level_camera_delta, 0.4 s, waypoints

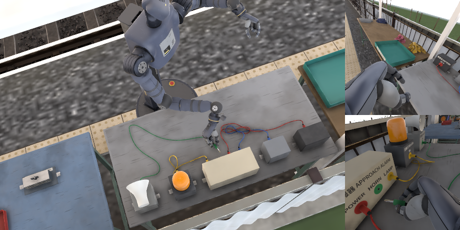R 85 1879 635, 36 72 -59, -85 0 -52, 2, tips 16 34 124, 16 59 125, 7 44 68, -10 40 60, -21 39 55. L 330 1666 1230, 4 67 -74, -100 0 -5, 13, tips 15 -27 124, 15 -67 125, 7 -44 74, -10 -40 66, -21 -39 60. Base. Camera 1930, -8 91 40, 100 9 0

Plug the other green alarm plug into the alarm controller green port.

R496494484501524501498t501512497i502489497m500500495r500501497l500501498 L501500500500499501499t500500500i499499500m500500500r500500499l500500500 B500500500
